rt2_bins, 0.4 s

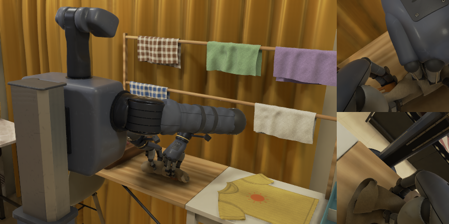R 431 -156 47, 7 11 -99, -99 12 -5, 12, tips 16 37 123, 23 63 125, 7 64 125, -10 42 60, -21 41 54. L 444 -61 47, 4 -12 -99, -99 12 -6, 12, tips 16 -36 123, 24 -62 125, 6 -64 125, -10 -43 56, -22 -42 51. Base. Camera -715 -689 680, 86 43 -28, 46 -89 4

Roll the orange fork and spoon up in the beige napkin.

0 129 131 133 128 128 124 255 128 128 128 128 128 128 128 128 128 128 128 128 128 128 128 130 131 133 126 128 124 254 128 128 128 128 128 128 128 128 128 128 128 128 128 128 128 128 128 128
